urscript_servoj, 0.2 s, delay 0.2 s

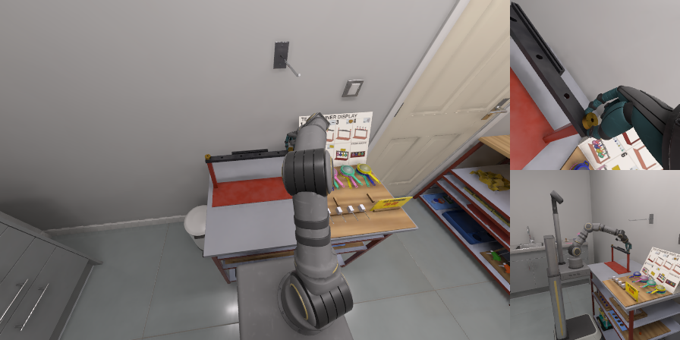R joints -13 33 -42 85 56 47 -61, 591 -98 1049, 0 0 -100, 98 20 0, 5, tips 1 25 104, 23 49 105, 5 36 61. Torso joints 582. Base. Head -8 47. Camera 19 147 1554, 67 -9 -73, -14 -99 0
servoj([-0.2321, 0.5709, -0.7284, 1.4836, 0.9854, 0.8210, -1.0637])
rq_move(238)
set_thumb([0.001, 0.025, 0.104])
set_index([0.023, 0.049, 0.105])
set_middle([0.005, 0.036, 0.061])
set_torso([0.582])
set_base([0.000, 0.000, 0.0000])
set_head([-0.1389, 0.8212])

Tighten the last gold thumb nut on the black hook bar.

servoj([-0.2329, 0.5711, -0.7285, 1.4843, 0.9851, 0.8198, -1.0631])
rq_move(255)
set_thumb([0.015, 0.034, 0.101])
set_index([0.016, 0.042, 0.101])
